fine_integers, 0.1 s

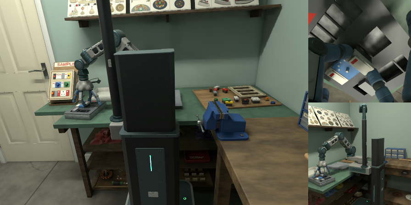R 291 483 74, 1 7 -100, -99 15 0, 38, tips 0 -28 156, 98 0 156, 0 29 156, -98 0 156. Base. Camera -894 -99 539, 92 10 -37, 8 -100 -6
29146,48268,7400,-20105,23469,706,3805,0,-2788,15590,9822,0,15552,0,2916,15646,-9763,0,15585,0,0,0

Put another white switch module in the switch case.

29148,48287,6384,-20098,23459,715,2348,0,-381,14385,9697,0,15576,0,-978,13251,-9823,0,15541,0,1,3
